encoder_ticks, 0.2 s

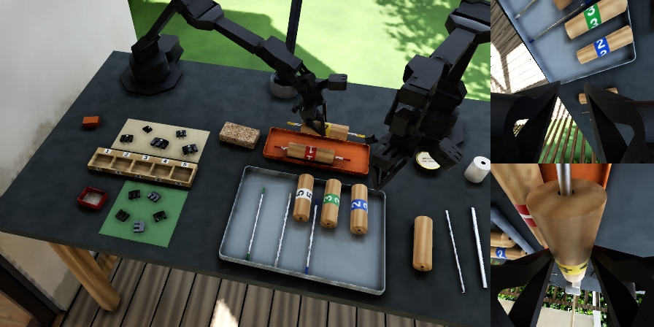R joints 74 41 62 2 42 -21, 236 155 76, 13 55 -82, -99 -1 -17, 39. L joints 25 12 80 -7 74 89, 493 292 197, 25 0 -97, -86 45 -22, 30. Camera 1032 135 833, -62 -16 -77, -26 96 1
2888,2517,2757,2076,2525,1807,39,2333,2188,2963,1974,2892,3063,30

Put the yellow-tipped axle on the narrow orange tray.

2888,2532,2788,2078,2482,1805,35,2333,2188,2963,1974,2892,3063,30
